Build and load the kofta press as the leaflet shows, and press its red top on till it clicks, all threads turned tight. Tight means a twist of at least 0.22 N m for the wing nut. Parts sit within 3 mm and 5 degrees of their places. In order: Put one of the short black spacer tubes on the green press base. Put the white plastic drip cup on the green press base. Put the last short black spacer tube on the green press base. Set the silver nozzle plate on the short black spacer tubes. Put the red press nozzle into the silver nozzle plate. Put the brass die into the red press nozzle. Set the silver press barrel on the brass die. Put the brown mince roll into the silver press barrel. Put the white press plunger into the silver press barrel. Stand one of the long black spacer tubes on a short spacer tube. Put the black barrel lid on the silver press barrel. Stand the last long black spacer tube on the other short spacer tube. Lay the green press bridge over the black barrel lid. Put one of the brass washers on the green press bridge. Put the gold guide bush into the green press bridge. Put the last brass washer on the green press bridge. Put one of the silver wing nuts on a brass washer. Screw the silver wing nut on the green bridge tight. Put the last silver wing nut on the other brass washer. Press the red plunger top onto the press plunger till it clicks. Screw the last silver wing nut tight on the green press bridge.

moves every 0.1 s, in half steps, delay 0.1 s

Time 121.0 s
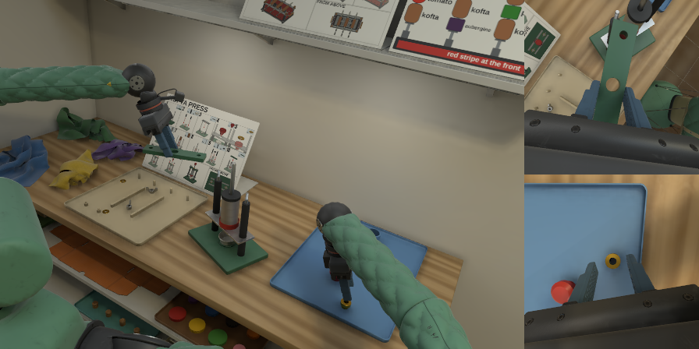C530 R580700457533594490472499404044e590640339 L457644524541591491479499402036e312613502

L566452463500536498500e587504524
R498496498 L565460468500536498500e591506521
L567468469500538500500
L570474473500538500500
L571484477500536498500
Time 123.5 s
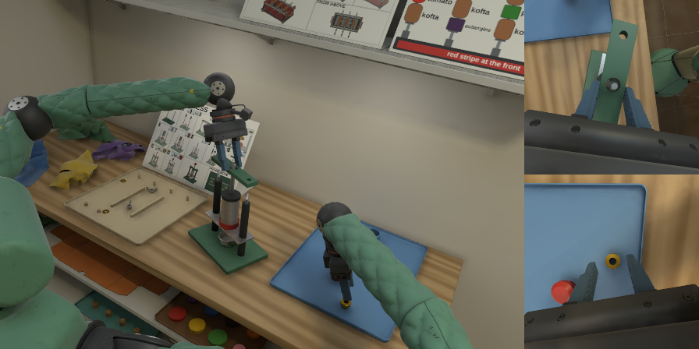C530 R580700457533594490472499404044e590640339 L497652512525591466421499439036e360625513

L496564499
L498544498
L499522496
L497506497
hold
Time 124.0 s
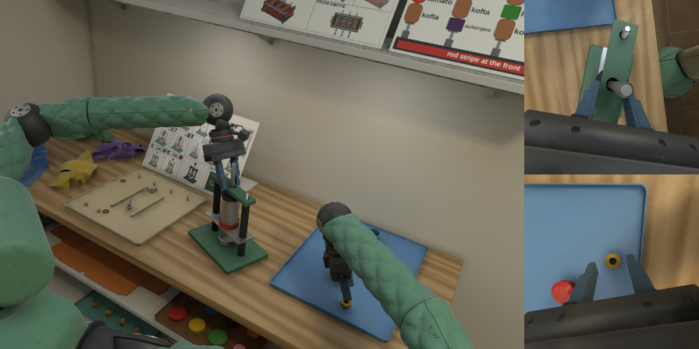C530 R580700457533594490472499404044e590640339 L497663512525591466421499439036e359630515

hold
L498496498
L498498498500500500511
hold
hold
hold
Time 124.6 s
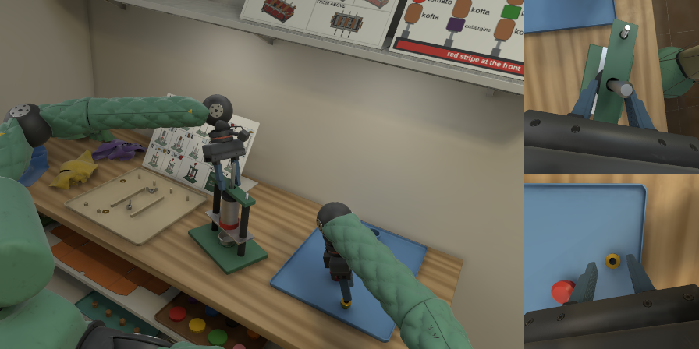C530 R580700457533594490472499404044e590640339 L497663512525591466421499439047e359630515

L498494498
L498480498
L493462504
L473452528504500501500
L451454558507498505500
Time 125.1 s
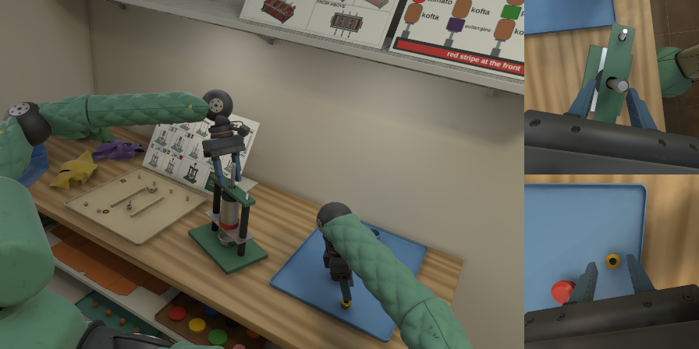C530 R580700457533594490472499404044e590640339 L495657515525591467421499438047e358628514

L430472574508498507500
L419494579510496506488e460498503
L412516576510496506500e452504504
L415526570510498508500e452510504
L412538568510498508500e453520508
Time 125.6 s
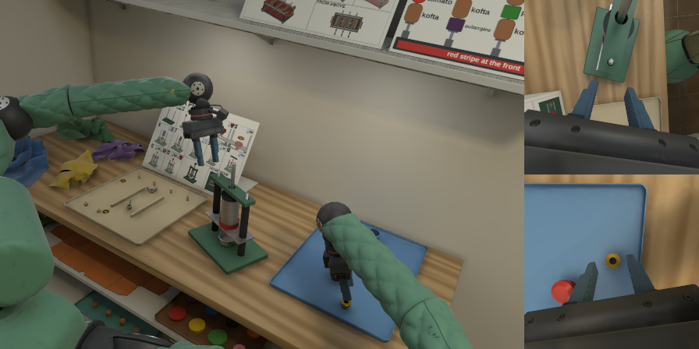C530 R580700457533594490472499404044e590640339 L475657535520595475423499436035e344627514

L414544564508498509500e453522508
L413548560508498507500e450524507
L413548560510498506500
L413550560510496506500
L415550559508498507500
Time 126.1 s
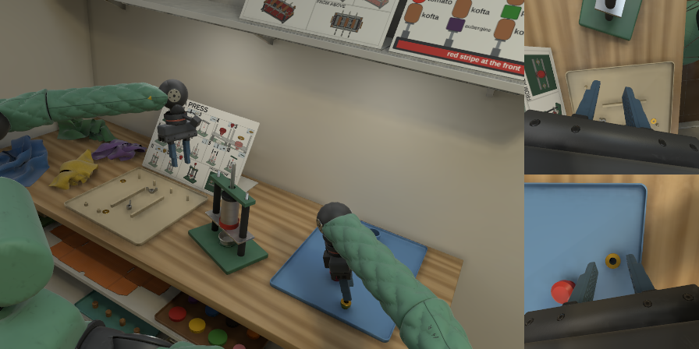C530 R580700457533594490472500404044e590640339 L452670552515597483424500434035e327632515

L416550557508498507500e460524503
L413552560508498509500
L414548557508498507500
L414548557508496507500
L415548559510496506500e465524499
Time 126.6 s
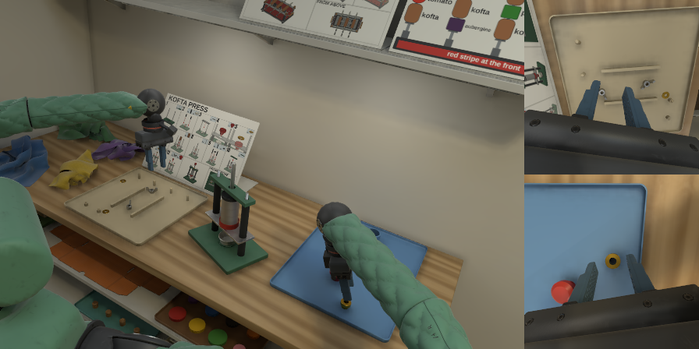C530 R580700457533594490472499404044e590640339 L430684568509599489426499433035e313638514

L415548559510498508500e469520499
L412548558508498509500e471524500
L412550558508498507500e471526500
L416546557508498507500
L418544557508498507500
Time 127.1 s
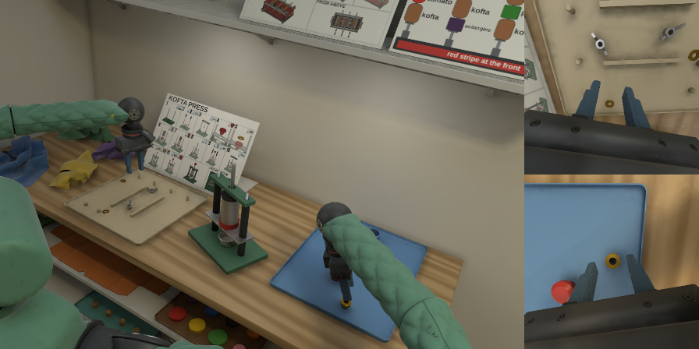C530 R580700457533594490472499404044e590640339 L407698584503600496427499431035e302643513

L439532542507498505500
L458520525505498503500
L478506511
hold
hold
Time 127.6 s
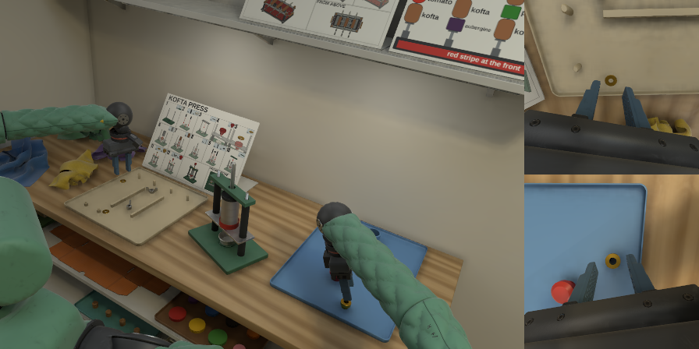C530 R580700457533594490472499404044e590640338 L398703590500600499428500430035e298646512

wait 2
L498508498
L498520500
L498534500
L498540500
L498534498
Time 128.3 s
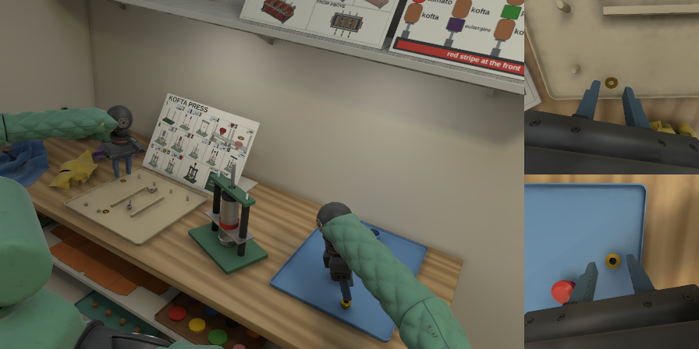C530 R580700457533594490472499404044e590640339 L398709591500600499428500430035e298650513

L498520498
L498506498
hold
L498500498500500500484
hold
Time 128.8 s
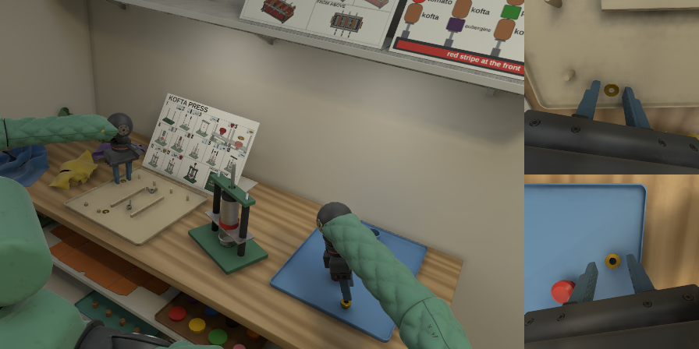C530 R580700457533594490472499404044e590640339 L398713591500600500428500430035e298651513

hold
hold
hold
hold
L500482498e515488503
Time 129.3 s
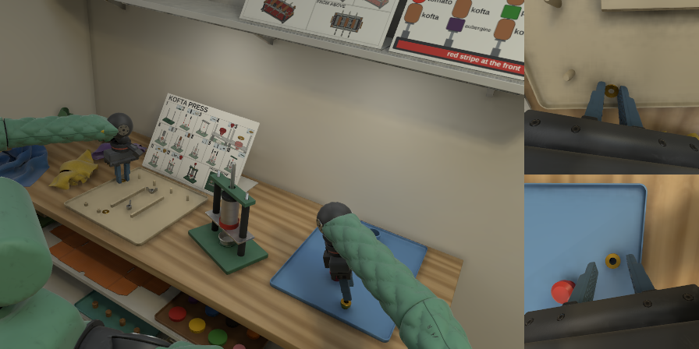C530 R580700457533594490472499404044e590640339 L398713591500600500428500430020e298651513

L503462495e515482501
L519442473
L536436447
L553434431
L559438424
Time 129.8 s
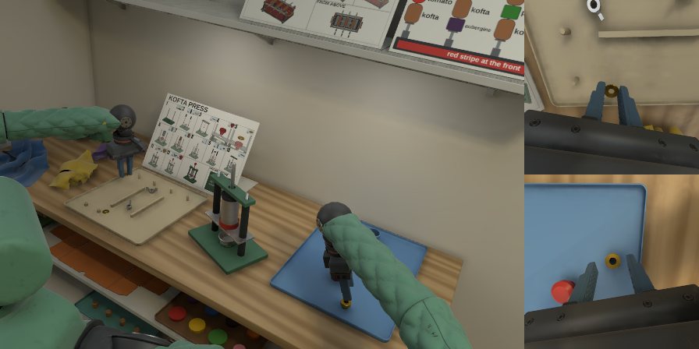C530 R580700456533594490472499404044e590640338 L405700582500600500428500430020e299643512

L561446421e531466500
L563446421500500500500
L566448418
L564450419500498500500
L566450418
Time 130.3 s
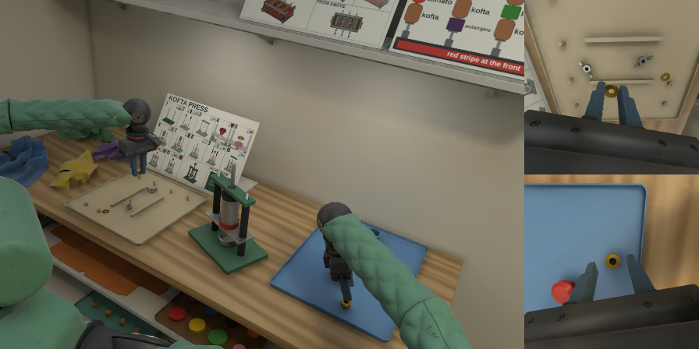C530 R580700457533594490472499404044e590640339 L423687561500600500429500430020e306633511

L565452421e549468502
L568454418e553466501
L568456418e557468500
L570456417e562470501
L569460420498498498500e564472501
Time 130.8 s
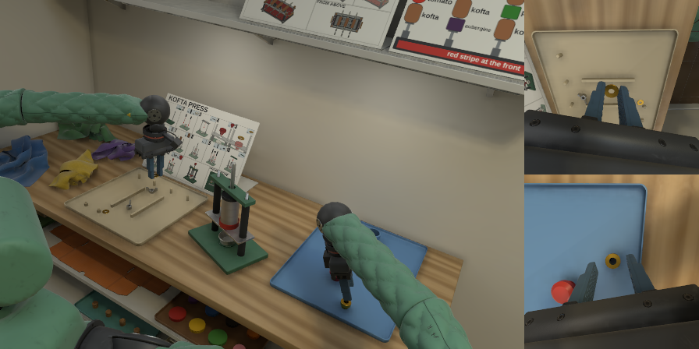C530 R580700457533594490472499404044e590640339 L441675540499600500429500430020e318624510

L572460417
L570464417
L571462419
L571460419500498500500e576468490
L575462420e581468487
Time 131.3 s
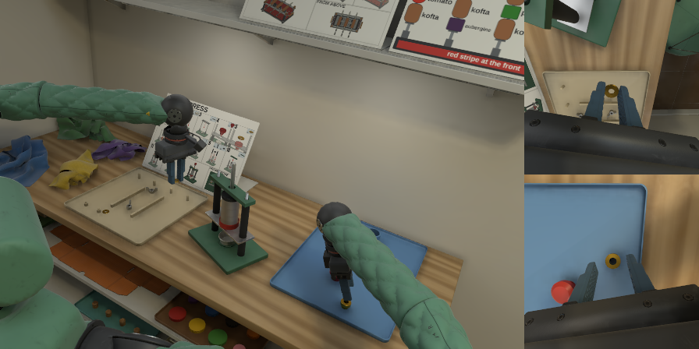C530 R580700457533594490472499404044e590640339 L461666518500600500430500429020e335614508

L578462426e585472488
L583464431e594478488
L587464440e597482485
L593468449e604486481
L598470460500498498500e610490478
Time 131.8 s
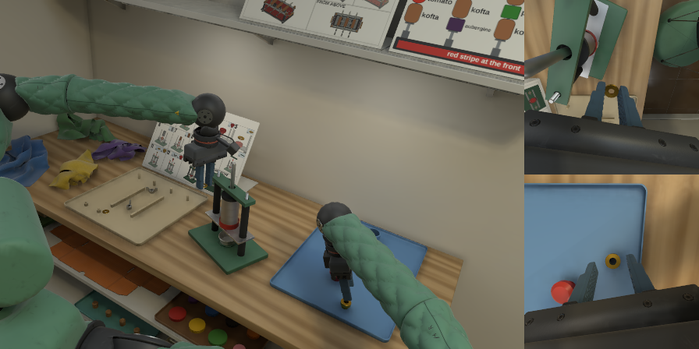C530 R580700457533594490472499404044e590640339 L485657501499600500430499428020e358606502

L600472472
L601476482
L578482493
L549490500
L519494502
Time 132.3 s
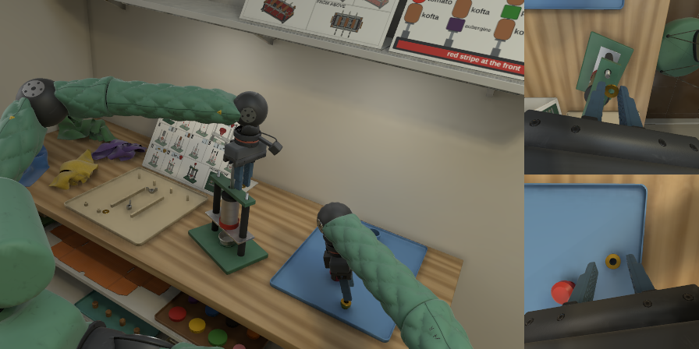C530 R580700457533594490472499404044e590640339 L507652498500600499431499428020e380606497

hold
hold
L498496498
hold
hold
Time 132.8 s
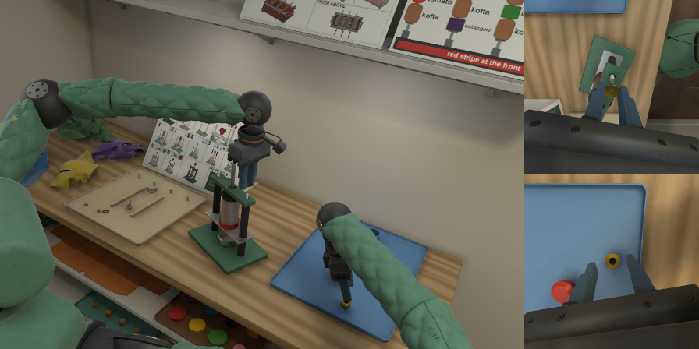C530 R580700456533594490472499404044e590640339 L508652498500600499431500428020e381606497

R498506498 L503502493
R498518498502500500500 L506508490
R498530498 L506514490
R498536500 L503514495
R498532500 L500514498
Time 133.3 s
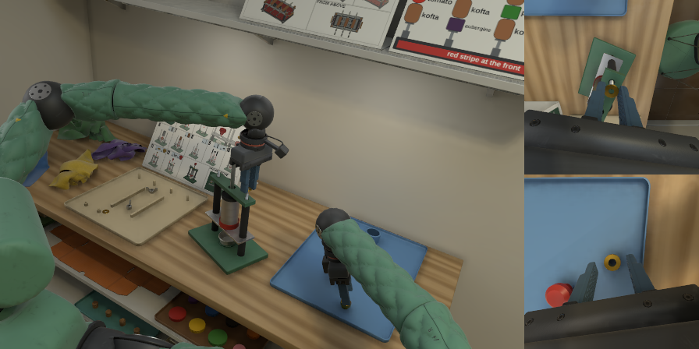C530 R580707457533594491472500404044e590641340 L510655497500600499431500428020e383607497

R498518498500500500475 L498514498
R497506497 L495518497
L495520497
L498520498e515508501
L500516498502500500497e515508501
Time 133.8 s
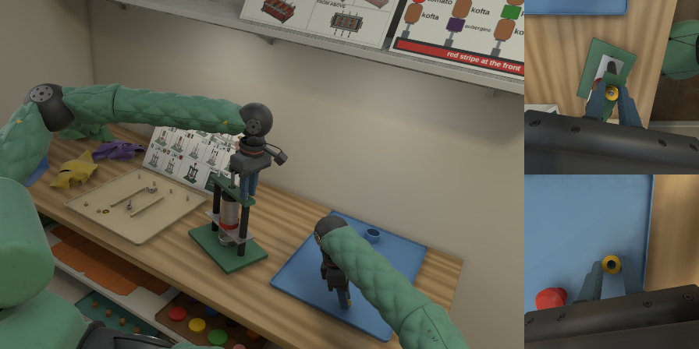C530 R580709457533594491472500404027e590641340 L509660497500600499431500428020e382609498

L500506498502500500508e515510501
R498496500500500500492
hold
hold
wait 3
L500488498
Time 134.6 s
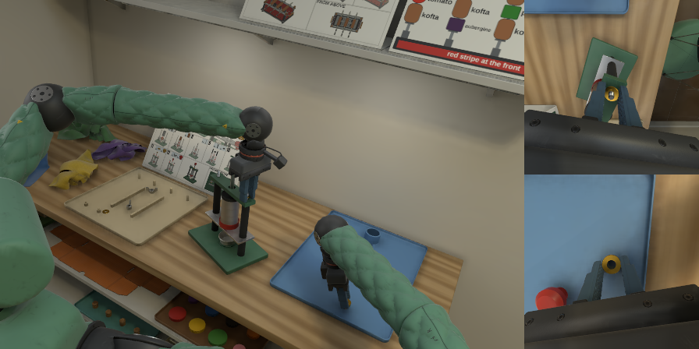C530 R580709457533594491472500404027e591642340 L509661497500600500431500428019e382609498

L500478498
L498466498
L498462500498500498500
L498468500492500491500
L498482500489500488500
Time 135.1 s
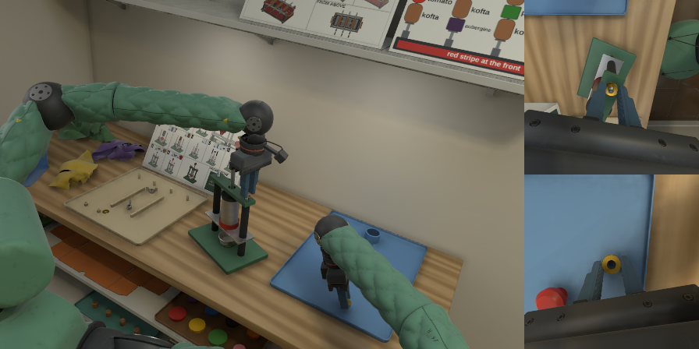C530 R580709457533594491472500404027e591642340 L510655497501600499431500428018e381608498

R498496498
L498496498497500497500
hold
hold
hold
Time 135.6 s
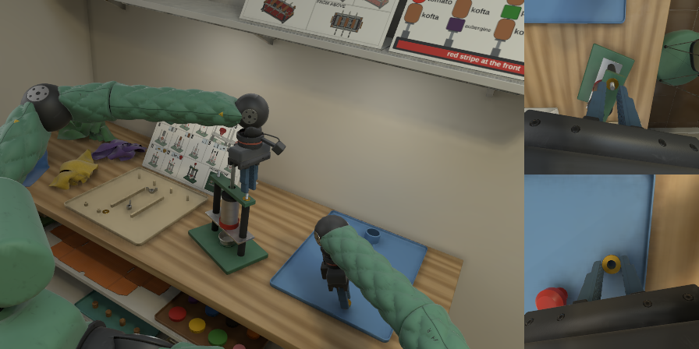C530 R580709457533594491472500404027e590641340 L510654497506600494431500428018e380610500

R498480498 L483490498500496500500
R492460502500496500500 L465480497500490500500
R473440510500484500500 L434470500502482500500
R453430520500472500500 L409470503502476502500
R441426529500466500500 L394482513500472502500e415480504
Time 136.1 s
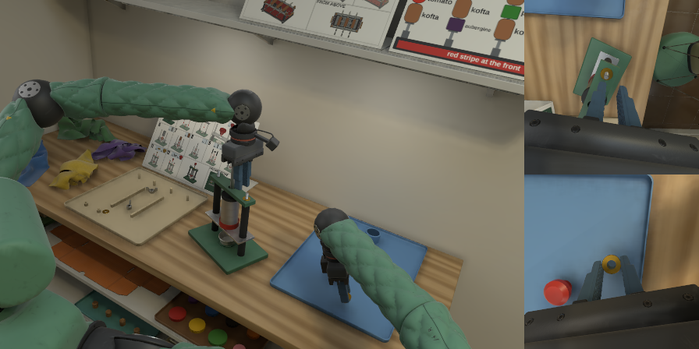C530 R577701458533594493480500402027e591643341 L500650497506600496438501421018e367605500

R439434532500466500500 L396496520500470502517e415486504
R447446528500468500500 L411508523500474502500e428496505
R454456522500474500500 L429516520500480502500e446504506
R457460520500476500500e506502538 L437518520500482502500e452506506
R452454523500472500500e487434523 L430524525500480502500e446510508
